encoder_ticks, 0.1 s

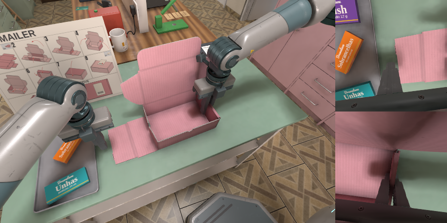R joints 107 27 -111 112 -80 72 -88, 538 -95 22, 0 0 -100, -19 -98 0, 9. L joints 93 49 -91 101 92 -91 40, 613 299 33, 1 0 -100, -20 -98 0, 0. Torso joints 536. Base. Camera 305 245 552, 48 -32 -82, -56 -83 0
3268,2360,786,3325,1133,2873,1044,9,3109,2607,1011,3195,3094,1018,2508,0,536,0,0,2048

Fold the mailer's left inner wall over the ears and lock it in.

3261,2359,781,3323,1129,2870,1044,8,3110,2603,1011,3192,3096,1016,2508,0,535,0,0,2048
